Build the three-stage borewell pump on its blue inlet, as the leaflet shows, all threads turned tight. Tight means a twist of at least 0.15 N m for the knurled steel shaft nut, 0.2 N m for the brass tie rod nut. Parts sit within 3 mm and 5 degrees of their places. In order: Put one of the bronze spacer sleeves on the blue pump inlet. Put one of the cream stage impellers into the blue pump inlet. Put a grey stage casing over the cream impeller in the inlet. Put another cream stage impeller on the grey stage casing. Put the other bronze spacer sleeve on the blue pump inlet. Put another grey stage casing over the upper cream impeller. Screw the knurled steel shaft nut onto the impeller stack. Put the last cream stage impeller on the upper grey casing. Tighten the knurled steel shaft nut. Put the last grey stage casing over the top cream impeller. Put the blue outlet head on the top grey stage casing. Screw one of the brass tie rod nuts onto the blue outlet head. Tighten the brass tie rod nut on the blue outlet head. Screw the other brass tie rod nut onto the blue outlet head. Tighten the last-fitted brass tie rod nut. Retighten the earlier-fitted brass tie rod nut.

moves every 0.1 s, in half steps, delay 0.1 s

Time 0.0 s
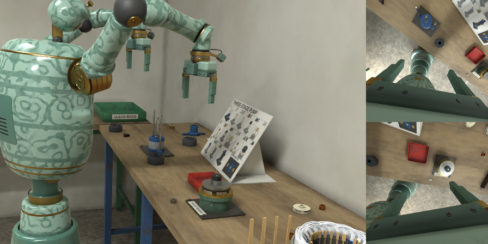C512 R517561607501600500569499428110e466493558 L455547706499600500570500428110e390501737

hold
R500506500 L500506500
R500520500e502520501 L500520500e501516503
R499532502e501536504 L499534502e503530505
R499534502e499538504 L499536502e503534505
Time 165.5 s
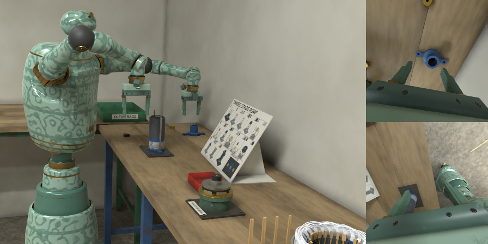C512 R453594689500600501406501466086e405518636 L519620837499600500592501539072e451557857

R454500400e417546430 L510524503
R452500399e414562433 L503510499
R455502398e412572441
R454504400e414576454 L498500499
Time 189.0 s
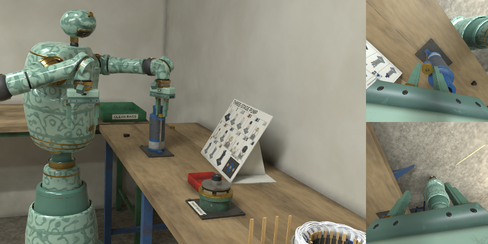C512 R414595638501600500406501466086e348561618 L481599727499600500409499541029e463553797

L499500502500390500500
L498500499500390500500e499530491
L498498499500390500500
L499500502502398501500
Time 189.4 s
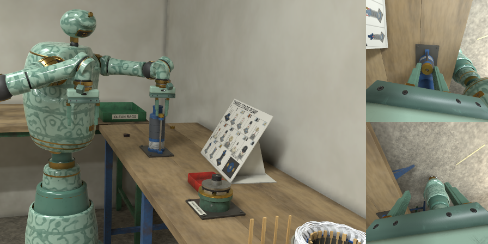C512 R414595638501600500406501466086e348561618 L481599727499600499408499460029e463558796

L499500502500436500500
L500500500500478500500
hold
hold
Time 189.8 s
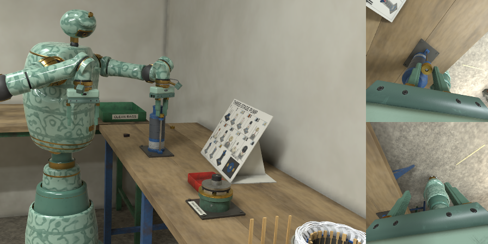C512 R414595638501600500406501466086e348561618 L481599727499600500430499428029e462560796

L497498501500500500470
hold
hold
hold
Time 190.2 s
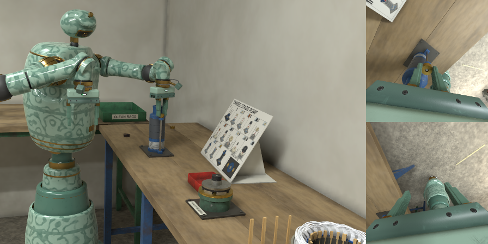C512 R414595638501600500406501466086e348561618 L481599727499600500430500428024e462560796

L497498501500508500500
L497498501500546500500
L497498501500588500500
L497498501500608500500
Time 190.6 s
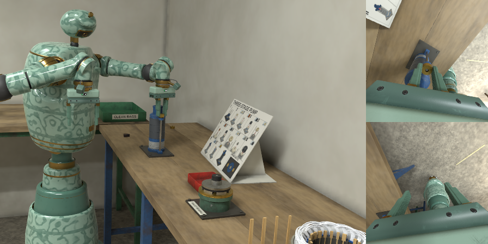C512 R414595638501600500406501466086e348561618 L481599727499600500411499455024e463558796

L499498502500612500500
L499498502500612500500
L499498502500610500500
L500498500500610500500
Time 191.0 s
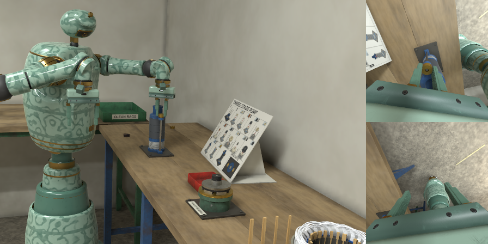C512 R414595638501600500406501466086e348561618 L481599727499600500411499546024e463552797

L500498500498610499500
L500498500498610499500
L500498500498610499500e500484500
L500498500498610499500
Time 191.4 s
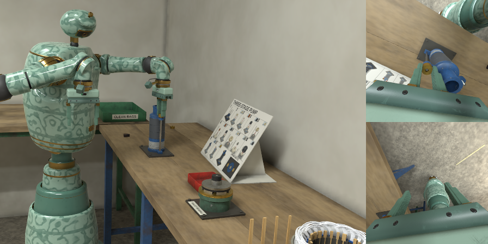C512 R414595638501600500406501466086e348561618 L481599727499600500464500593023e463548797

L500498500498610499500
L500498500498610499500
L500498500498610499500
L501498498498610499500
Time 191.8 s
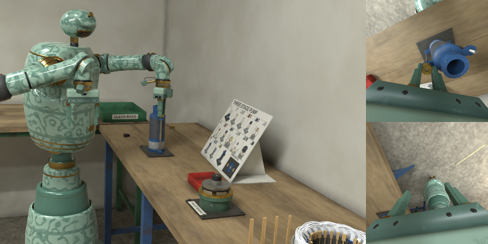C512 R414595638501600500406501466086e348561618 L481600727499600501554500584023e463544797

L501498498498610499500e499494504
L501496498498610499500
L501496498497610501500
L501496498496610501500
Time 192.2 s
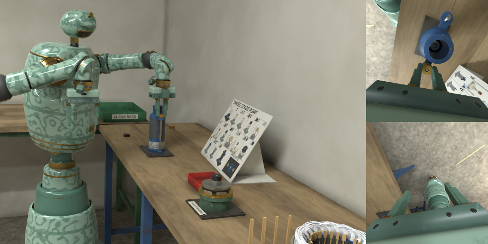C512 R414594638501600500406501466086e348561618 L481600727499600501596501528023e462542797

L501496498497610501500
L501496498498610499500
L499496497498610499500
L499496497497612501500
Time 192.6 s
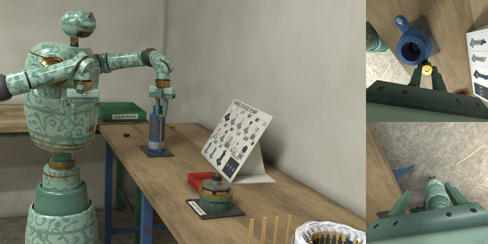C512 R414595638501600500406501466086e348561618 L481600727499600501579501439023e462539797

L499496497497612501500
L498496499498610499500
L498496499498610499500
L498496499498610499500
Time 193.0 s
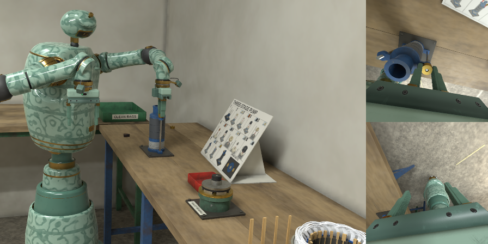C512 R414595638501600500406501466086e348561618 L481600727499600500518501402023e461536797

L498496499498602499510
L498496499500564500506
hold
hold
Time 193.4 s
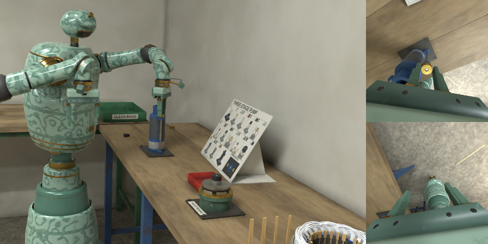C512 R414595637501600500406501466086e348561618 L481599727500600501470500405029e461535796

L500500500497492501500
L500500500499454502500e503512505
L499500502500412500500
L499500502500394500500
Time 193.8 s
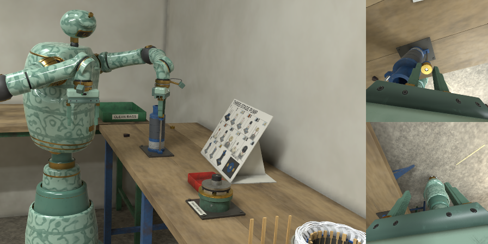C512 R414595638501600500406501466086e348561618 L481599727499600500513500401029e461537797

L499500502500390500500
L500498500502390501500
L498498499502390501500
L498498499500390500500
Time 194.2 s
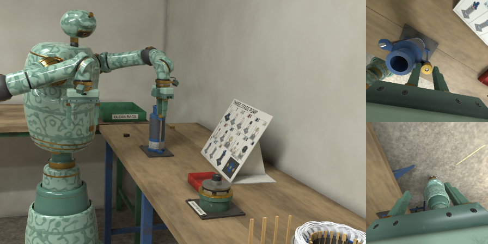C512 R414595638501600500406501466086e348561618 L481599727499600500576501435029e461538796

L499500502500390500500
L499500502500390500500e504514501
L500500500500390500500
L500500500502390501500
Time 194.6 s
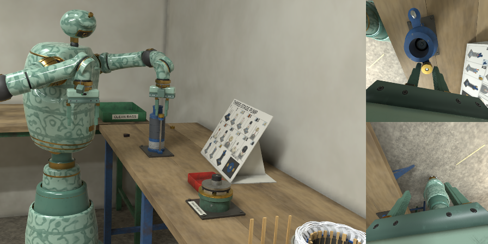C512 R414595638501600500406501466086e348561618 L481599727499600500599501512029e462541797

L498498499502390501500
L497500501500390500500
L499500502500390500500e504518501
L500498500500390500500
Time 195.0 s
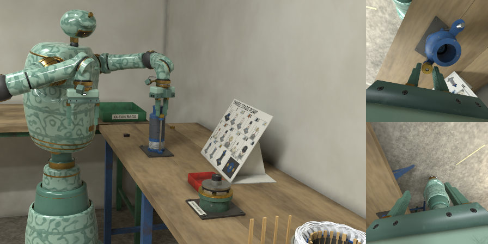C512 R414595638501600500406501466086e348561618 L481599727498600500549501587029e463544798

L498498499500390500500
L498500499502390501500
L500500500502390501500
L499500502502390501500e502524501
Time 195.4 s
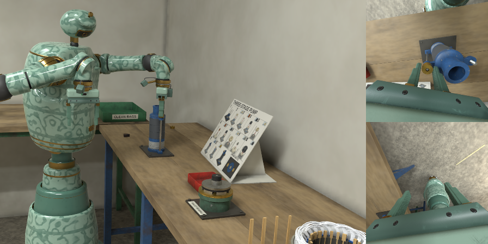C512 R414595638501600500406501466086e348561618 L481599727499600500479500598029e463547797

L499500502500390500500
L500500500500390500500
L498498499500390500500
L498498499502390501500
